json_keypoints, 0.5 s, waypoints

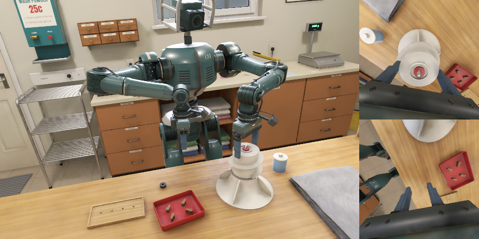R 386 -172 1022, -1 -2 -100, 97 -26 0, 40. L 534 19 1030, 0 1 -100, 37 -93 -1, 93. Base. Camera 1155 -410 1508, -87 26 -43, 32 95 -7
{"right": {"points": [386.9, -170.4, 1142.3, 356.6, -164.7, 1022.5, 415.0, -180.2, 1022.2]}, "left": {"points": [533.9, 18.1, 1150.0, 555.0, -33.3, 1029.6, 513.0, 71.1, 1030.3]}, "base": [0.0, 0.0, 0.000]}

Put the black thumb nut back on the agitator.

{"right": {"points": [387.3, -172.5, 1140.9, 356.8, -167.3, 1021.1, 415.5, -181.8, 1020.8]}, "left": {"points": [533.2, 18.5, 1150.7, 557.5, -40.8, 1030.3, 509.1, 79.4, 1031.1]}, "base": [-0.1, 0.0, 0.000]}
